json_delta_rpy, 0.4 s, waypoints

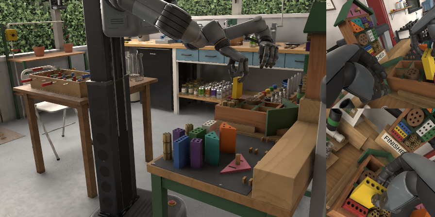R 489 32 177, 2 -4 -100, 97 -24 3, 16, tips 16 30 124, 25 62 125, 6 63 124, -13 40 62. L 570 204 211, -7 -53 -85, -52 74 -42, 10, tips 17 -34 123, 25 -60 124, 6 -60 125, -14 -60 121. Base. Camera 702 -1224 441, -38 88 -29, 92 39 -3

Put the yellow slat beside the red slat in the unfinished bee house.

{"right": {"position": {"x": 0.6, "y": 1.1, "z": -12.1}, "grip": 0.01, "thumb": {"thumb_x": 2.0, "thumb_y": 5.0, "thumb_z": -1.0}, "index": {"index_x": 0.0, "index_y": -3.4, "index_z": -0.9}, "middle": {"middle_x": 0.0, "middle_y": -1.8, "middle_z": -0.7}, "ring": {"ring_x": 0.0, "ring_y": 0.5, "ring_z": -0.5}}, "left": {"position": {"x": 0.0, "y": 0.3, "z": -0.1}, "thumb": {"thumb_x": -0.2, "thumb_y": -0.1, "thumb_z": 0.4}, "index": {"index_x": -0.2, "index_y": 0.4, "index_z": 0.9}, "middle": {"middle_x": 0.0, "middle_y": -0.8, "middle_z": 0.5}, "ring": {"ring_x": -0.4, "ring_y": 0.1, "ring_z": 0.0}}}
